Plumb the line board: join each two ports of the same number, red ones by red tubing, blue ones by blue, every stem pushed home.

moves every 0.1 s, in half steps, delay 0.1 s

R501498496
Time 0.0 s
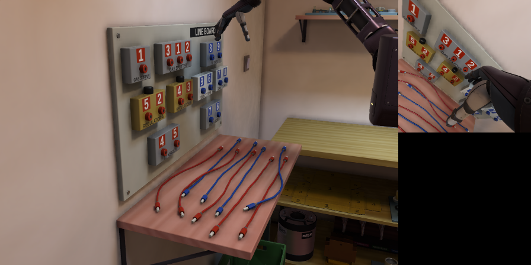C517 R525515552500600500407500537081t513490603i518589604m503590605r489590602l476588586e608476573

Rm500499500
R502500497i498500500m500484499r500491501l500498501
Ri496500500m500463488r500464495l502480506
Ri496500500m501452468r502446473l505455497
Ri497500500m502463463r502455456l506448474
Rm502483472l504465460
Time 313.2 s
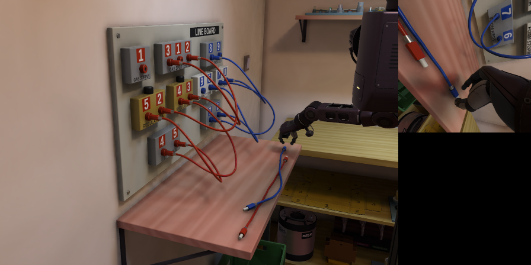C517 R591625620516587547406499535012t513522604i513557605m505537562r491533555l482533549e654574546

R494506508
hold
hold
hold
hold
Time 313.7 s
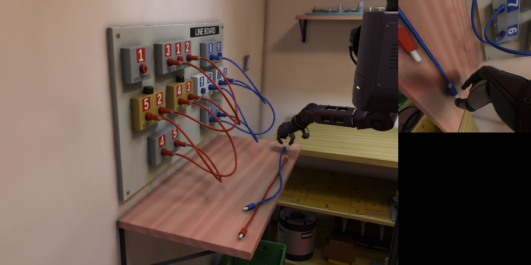C517 R591626622520585549407500537012t513522604i513557605m505537562r491533555l482533549e649576546

R496500499
R496500499
hold
hold
R493512496502498501500
R489524491502496501500
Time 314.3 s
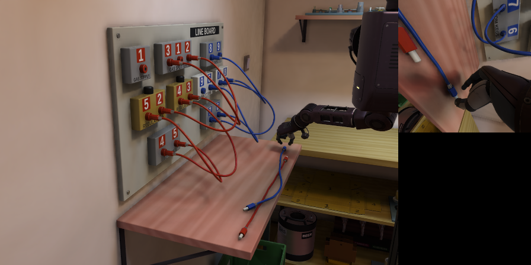C517 R590626622520585549407500537012t513522604i513557605m505537562r491533555l482533549e649576547

R491528492501496498500
R494524494
R498514496
hold
hold
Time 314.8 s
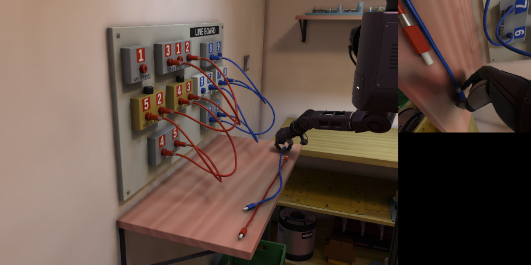C517 R589632621519585550406500535012t513522604i513557605m505537562r491533555l482533549e647577546

hold
hold
R498500499t500505500i500495500
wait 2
Rt500505500i500495500
Ri500495500
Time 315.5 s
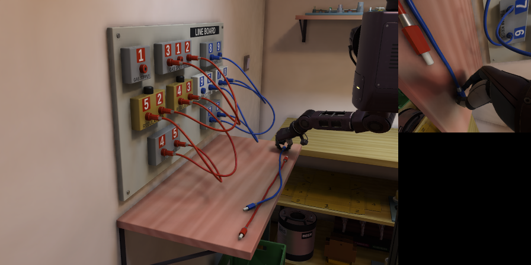C517 R589632621519585550406500535006t513526605i513553605m505537562r491533555l482533549e646577546

Rt500503500i501494500
Rt500506498i501493498
Rt502515495i503485494m500500498r500501498l500500499
Rt503524490i505477489m500500497r500500497l500500498
Rt503521491i504479490
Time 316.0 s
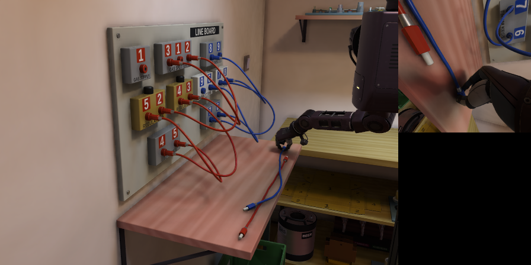C517 R589632621519585550406500535003t513528605i513550606m505537561r491534554l482533549e646577546

Rt502519492i503482492m500500497r500500498l501500498
Rt501511496i502490496r500500498l501500498
Rm500500497r500500498
Rt501510497r500500498l500500498
Rm500500498r500500498l500500498
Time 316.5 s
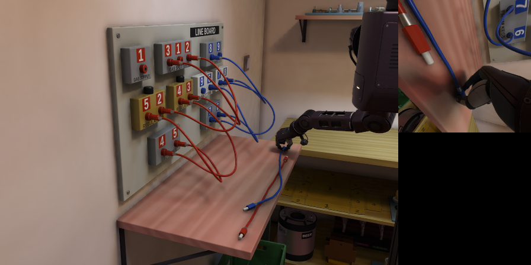C517 R589632621519585550406500535003t513528604i513551605m505537557r492533551l482533546e646577546

R502488497501498498500t501513496i502487496m500500498r500500498
R510470492502494497500i502487495m500500498r500501498l500501498
R518444488504486491500m500500498
R523420484506476484500m500500498
R520402480507468478500t502515495i502486495r500501499l500501499
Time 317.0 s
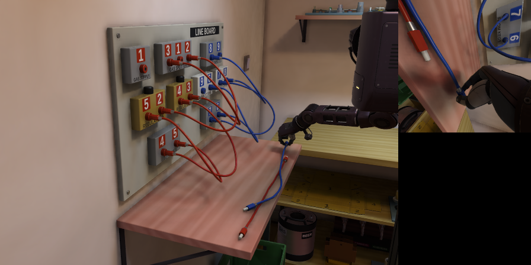C517 R591624620519583553404504528003t512528604i513550605m505537554r492534548l482534543e652574547

R515392477508464477500t502518493i503483493e562418541
R502388479507462476500t503521491i504480491r500501499e546414550
R483386486508460474500t503524489i504477489r500501499e525414560
R464388493508460474500t503526488i505474487e498434561
R452392497507460476500t504528486i506472485e477456557
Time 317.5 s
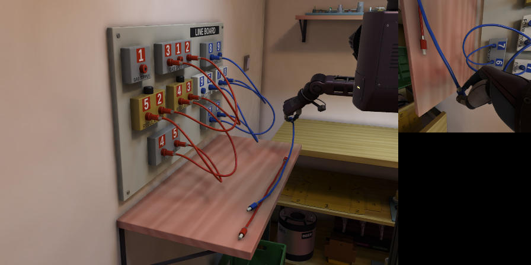C517 R592596616516575564403524497002t513529604i514550605m505537553r492535547l482535543e665554558

R442398500507460478500e463462559
R436400506507458478500e452448569
R434404509507460478500t504524489i505475488m500501499
R430408511507460478500t502516494i503482493r500501499
R427412512507460478500t502513495i503485494
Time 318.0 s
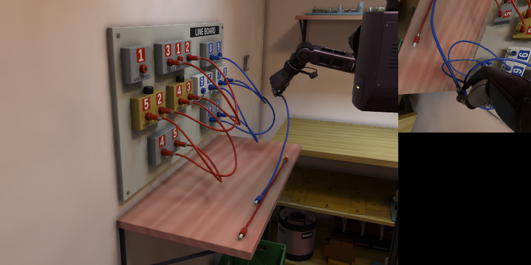C517 R577570618505568573417543466002t513529604i513550605m505538553r492536547l482535543e656541574

R422414513507460478500t502516494i503482493r500501500
R420420516509460479500t502520492i504479491
R415422520508460481500t503523490i505476489
R414428522508460481500t503526488i505474487
R410432524509458482500t504528486i506472485
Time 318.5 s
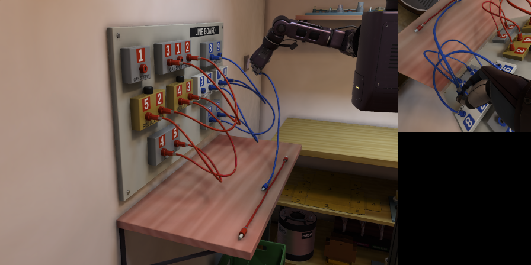C517 R556549623490564576444560443003t513529604i513550605m505538552r492537547l482535543e636521587

R411442525508460484500
R413452526508462484500e402408495
R423466526507470486500e406420486
R440478522506480492500e423442482
R462490513505488496500
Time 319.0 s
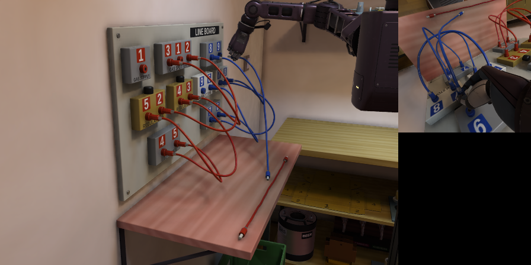C517 R533537630475562575473570434002t513529604i513550605m505538552r492537547l482535543e611498588

R485494504503494499500
Rt502520491i504478490
Rt501512496i503486495
hold
Ri501486495
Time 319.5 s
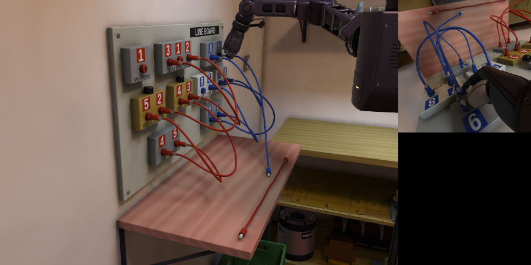C517 R530536631473561574476571433003t513529604i514551605m505538552r492537547l482535543e604494587

hold
R503498495
hold
hold
hold
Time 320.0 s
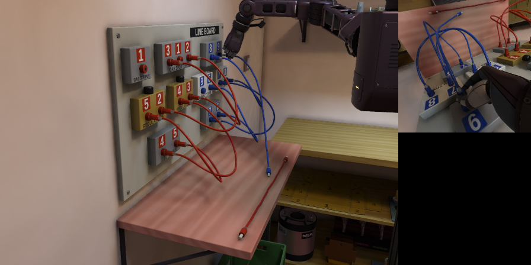C517 R530536631473561574476571433004t513528604i513550605m505538552r492537547l482535543e605494587

hold
R501498496497490493500
R501496496495482489500e478484493
R498496499497486491500
R496496499
